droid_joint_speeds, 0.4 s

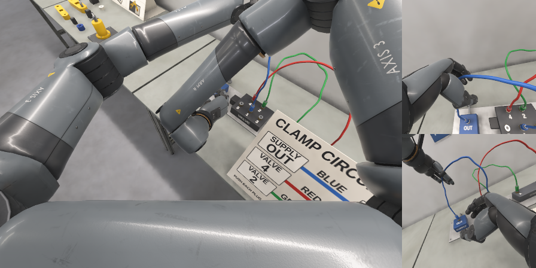R joints 112 18 -116 111 -127 96 40, 499 -27 183, 84 23 -49, 27 -96 0, 42, tips 16 18 124, 26 76 125, 6 76 125, -13 40 67. L joints 77 19 -60 70 66 -55 42, 672 -162 258, -14 -31 -94, -88 47 -2, 39, tips 17 -19 124, 26 -74 124, 6 -75 124, -13 -40 67. Torso joints 745. Base. Head 0 62. Camera 115 0 620, 47 0 -88, 0 -100 0

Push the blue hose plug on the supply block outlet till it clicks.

[0.00, 0.00, 0.00, 0.00, 0.00, 0.00, 0.00, 0.56, 0.000, 0.000, 0.000, 0.000, 0.000, 0.000, 0.000, 0.000, 0.000, 0.000, 0.000, 0.000, 0.01, 0.01, 0.02, 0.01, 0.01, -0.02, 0.00, 0.45, 0.000, 0.017, 0.000, 0.002, -0.019, 0.000, 0.000, -0.017, 0.000, 0.000, 0.000, 0.000, 0.000, 0.000, 0.000, 0.000, 0.00, 0.00]
